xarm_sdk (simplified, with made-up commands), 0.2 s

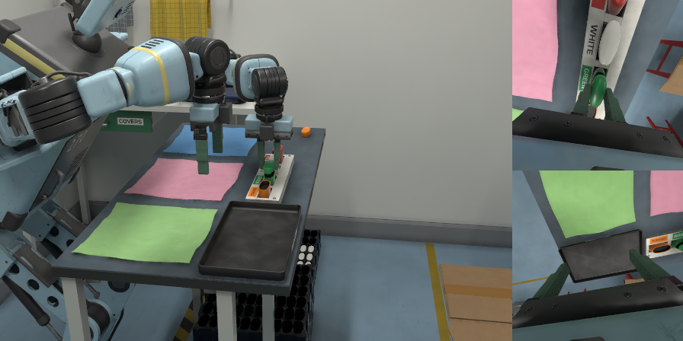R 505 -250 188, 0 0 -100, 0 100 0, 110. L 582 23 71, -1 1 -100, 100 -1 -1, 25. Base. Camera 811 -1400 642, -17 91 -38, 98 18 -2
right.set_servo_cartesian([505.2, -250.0, 187.7, -180.0, 0.0, 180.0])
right.set_gripper_position(850)
left.set_servo_cartesian([581.6, 22.7, 70.6, -179.7, -0.4, 89.7])
left.set_gripper_position(191)
base.move(0.0, 0.0, 0.0)

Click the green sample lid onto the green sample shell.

left.set_servo_cartesian([581.7, 22.8, 65.0, -179.7, -0.4, 89.7])
left.set_gripper_position(154)
base.move(-0.2, -0.1, 0.0)
